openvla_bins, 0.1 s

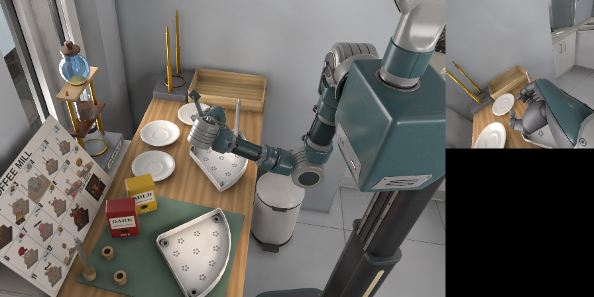R -68 -111 1247, -50 -9 86, 82 -36 44, 42, tips 15 18 124, 21 74 126, 4 76 126, -13 74 122, -28 77 109. Base. Camera 993, 5 -73 -69

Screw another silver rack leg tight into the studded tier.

125 124 134 128 123 123 95 128 128 128 128 127 128 128 128 128 128 129 128 128 128 128 128 128 128
